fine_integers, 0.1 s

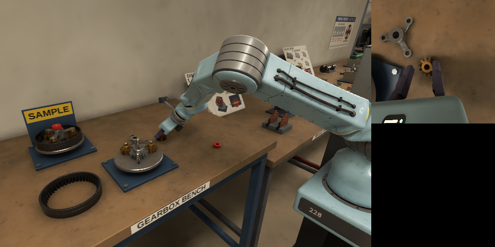R 304 -594 33, 29 -60 -75, -90 -44 0, 40. Base. Camera 741 65 431, -58 -70 -42, -77 64 1
30420,-59430,3309,22286,-13922,8467,3991,0,0,0

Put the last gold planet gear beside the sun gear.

30425,-59440,3296,22288,-13923,8466,0,-10,-1,0
